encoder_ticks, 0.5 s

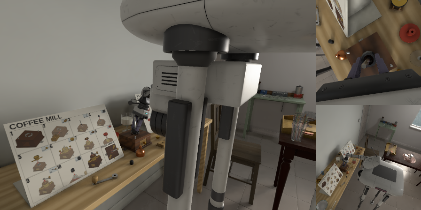R joints 90 97 -97 99 -62 73 -71, 658 -260 110, 12 38 -92, 96 -28 0, 39. Torso joints 642. Base. Camera -17 412 490, 59 -77 -24, -79 -61 3
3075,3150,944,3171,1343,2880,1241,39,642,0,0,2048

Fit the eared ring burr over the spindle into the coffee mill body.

3063,3136,938,3155,1338,2895,1196,29,642,0,0,2048
